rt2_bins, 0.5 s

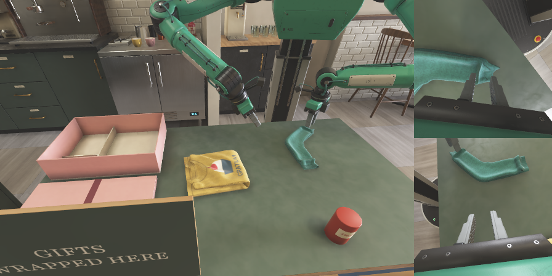R 441 -176 119, -17 55 -82, 96 29 -1, 30. L 291 73 43, 0 0 -100, -80 60 0, 27. Base. Camera 1126 -215 541, -77 -18 -61, -22 98 -2

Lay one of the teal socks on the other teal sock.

0 128 128 128 128 128 128 186 127 129 114 128 128 128 168 128 128 128
